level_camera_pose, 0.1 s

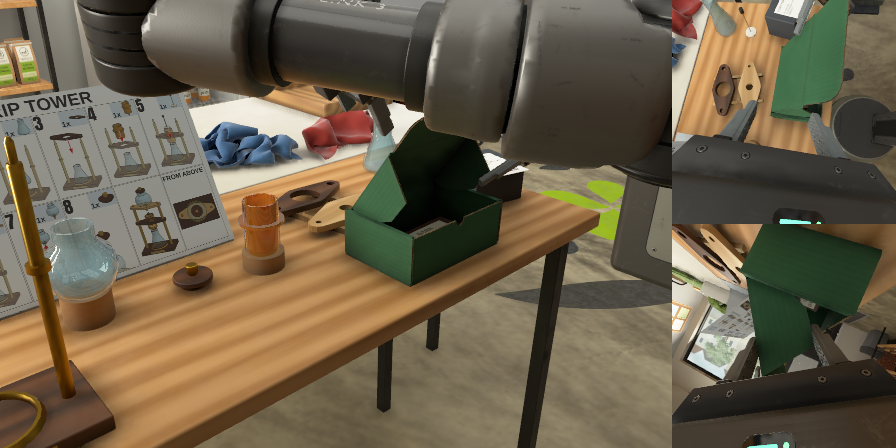R 221 338 981, -84 46 -29, 54 59 -60, 70. L 39 224 857, 33 80 51, 61 23 -76, 72. Base. Camera 476, 0 42 91, 100 1 0
R555585495416546471554559440070 L510556464533580551561523424072 B500500500

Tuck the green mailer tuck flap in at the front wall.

R555584495416546471554559440065 L516551475529587540563514424072
